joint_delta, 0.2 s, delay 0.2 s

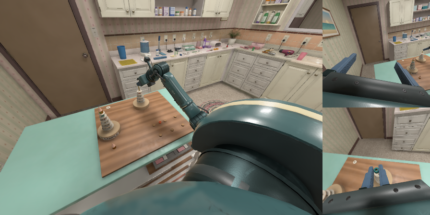R joints 34 36 -1 97 -140 75 0, 616 -372 1053, 80 10 -60, 12 -99 0, 15. L joints -3 58 69 136 -84 72 -14, 338 367 1315, 93 -35 -7, -35 -86 -38, 110. Torso joints 424. Base. Head -43 40. Camera 91 -58 1362, 56 -52 -64, -68 -73 0

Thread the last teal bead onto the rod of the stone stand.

R509488484468490476492498 B500500500
